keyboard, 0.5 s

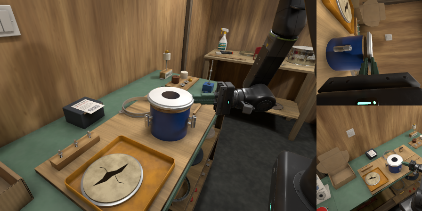R 140 272 533, -100 4 5, -4 -100 0, 7. Base. Camera 1230, 1 49 87, 100 -2 0

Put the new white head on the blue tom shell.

> f12 w2 l1 x7
